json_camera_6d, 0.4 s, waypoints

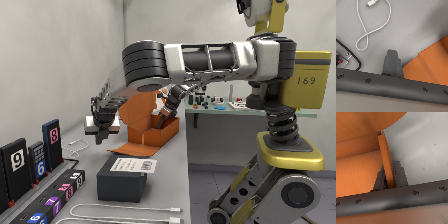R -41 70 1136, -44 79 43, 37 -27 89, 15. L -257 108 805, -35 64 69, 90 1 44, 0. Base. Camera 354, 2 -97 -23
{"right": {"position": [-0.041, 0.070, 1.136], "rotation": [-0.814, -0.554, 0.174, 0.374, -0.270, 0.887], "gripper": 0.015}, "left": {"position": [-0.257, 0.108, 0.805], "rotation": [-0.279, -0.771, 0.573, 0.896, 0.006, 0.444], "gripper": 0.000}, "base": [0.000, 0.000, 0.000]}

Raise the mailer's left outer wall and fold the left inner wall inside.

{"right": {"position": [-0.040, 0.074, 1.138], "rotation": [-0.813, -0.558, 0.165, 0.370, -0.277, 0.887], "gripper": 0.015}, "left": {"position": [-0.236, 0.111, 0.780], "rotation": [-0.639, -0.643, 0.422, 0.758, -0.433, 0.489], "gripper": 0.002}, "base": [0.000, 0.000, 0.000]}
